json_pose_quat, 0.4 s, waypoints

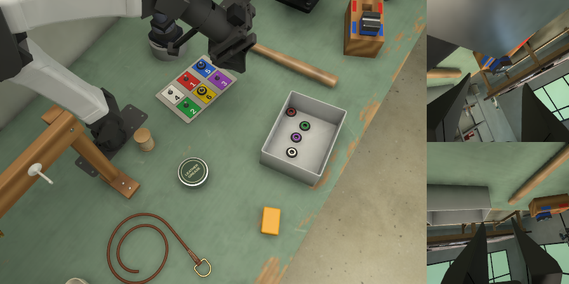R 256 -39 144, 57 39 -72, -55 84 2, 38. L 299 305 144, 76 -7 -65, 54 63 56, 75. Camera 501 -428 701, -30 33 -90, 82 57 -6
{"right": {"position": [0.256, -0.039, 0.144], "rotation": [0.356, -0.262, 0.890, 0.116], "gripper": 0.038}, "left": {"position": [0.299, 0.305, 0.144], "rotation": [0.391, 0.404, 0.813, 0.153], "gripper": 0.075}}

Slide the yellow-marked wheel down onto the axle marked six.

{"done": true}
